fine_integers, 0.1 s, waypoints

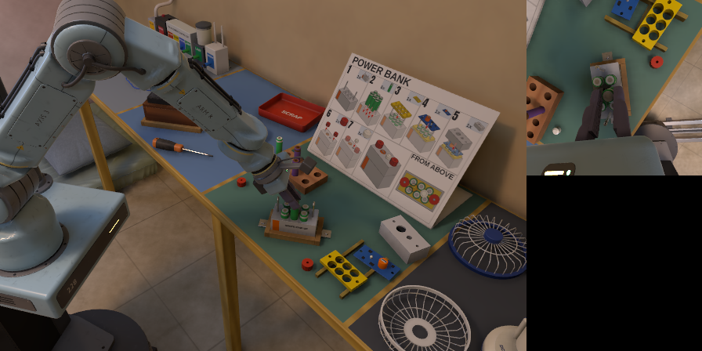R 617 183 103, 57 3 -82, 6 -100 0, 17. Base. Camera 706 -486 725, -18 76 -63, 97 23 0
61695,18342,10305,-29787,-841,-9360,1674,0,0,0

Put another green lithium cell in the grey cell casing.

61693,18344,9012,-29874,-774,-9419,1353,-1,49,-1
